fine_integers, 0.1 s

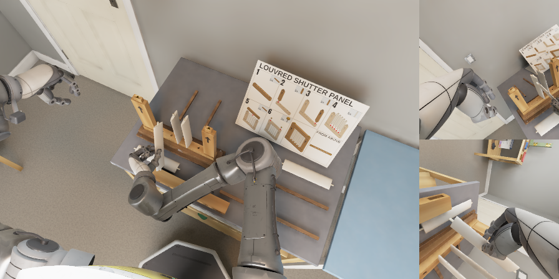R 494 169 180, 88 -20 -43, 12 97 -20, 2, tips 17 38 134, 26 58 135, 6 56 135, -11 46 60. L 504 369 445, 19 -10 -98, -94 27 -21, 15, tips 16 -33 134, 25 -64 136, 6 -64 135, -11 -41 63. Base. Camera 185 -133 1100, 40 12 -91, 26 -97 -2
49390,16893,18040,-33,20242,-2876,235,1653,3828,13414,2559,5752,13535,637,5613,13514,-1097,4642,6005,50385,36915,44474,-18175,24287,-2948,1506,1563,-3286,13422,2500,-6438,13566,616,-6385,13530,-1110,-4107,6342,0,0,0

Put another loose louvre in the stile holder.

53147,17770,18392,390,17585,-1444,0,1603,5528,12814,2360,4996,13243,580,4905,13154,-1093,4560,6062,50409,36897,44499,-18170,24282,-2946,1490,1597,-3242,13432,2500,-6482,13574,616,-6380,13525,-1112,-4105,6349,-2,-10,3
